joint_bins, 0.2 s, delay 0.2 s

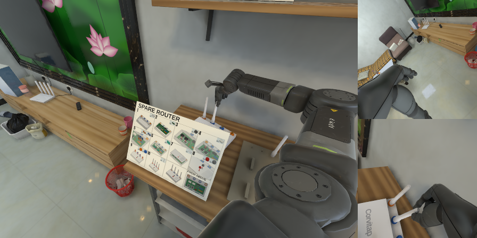R joints 67 88 -74 85 61 -53 48, 441 -643 179, 2 -2 -100, 77 -64 3, 0, tips 13 36 125, 17 56 126, 6 45 70, -10 41 61, -22 41 55. L joints 55 111 -19 125 101 -81 36, 295 417 426, 0 0 -100, -98 -17 0, 96, tips 15 12 123, 21 -106 124, 4 -106 125, -13 -107 122, -28 -104 102. Torso joints 320. Base. Head -39 40. Camera 66 -55 640, 58 -48 -66, -63 -77 1

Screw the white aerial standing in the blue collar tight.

128 128 128 128 128 128 128 20 127 126 128 128 130 128 128 128 128 128 128 128 128 128 128 128 128 128 128 128 128 128 255 128 128 128 128 128 128 128 128 128 128 128 128 128 128 128 128 128 128 128 128 128
